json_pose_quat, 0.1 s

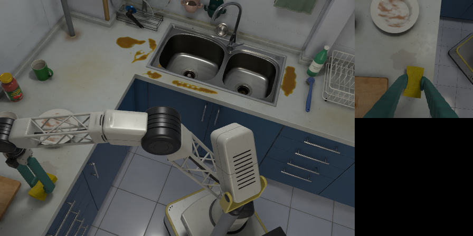R 442 798 890, 0 -2 -100, -70 -71 1, 47. Camera -282 599 2258, 48 -30 -82, -43 -90 7
{"arm": {"position": [0.442, 0.798, 0.890], "rotation": [0.009, 0.925, -0.380, 0.002], "gripper": 0.047}}

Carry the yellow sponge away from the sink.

{"arm": {"position": [0.417, 0.822, 0.871], "rotation": [0.008, 0.925, -0.381, -0.002], "gripper": 0.044}}
